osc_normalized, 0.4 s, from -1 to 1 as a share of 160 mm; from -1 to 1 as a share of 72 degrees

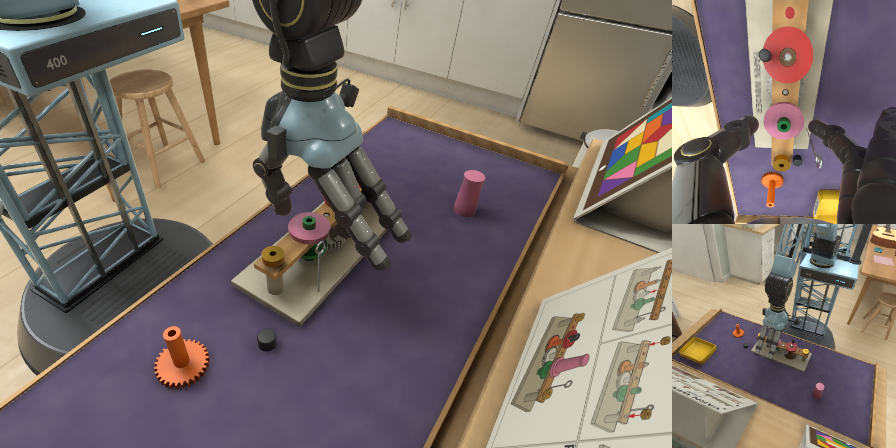R 693 -83 903, 0 0 -100, 100 -8 0, 66, tips 0 -46 176, 30 122 159, 0 43 178, -30 125 157. Camera 934 -464 1277, -35 67 -65, 87 49 4

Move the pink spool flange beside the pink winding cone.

[0.003, -0.002, -0.037, 0.000, 0.000, 0.000, 0.11, 0.000, -0.011, 0.000, 0.000, 0.007, -0.005, 0.000, 0.009, 0.000, 0.000, 0.004, -0.007]
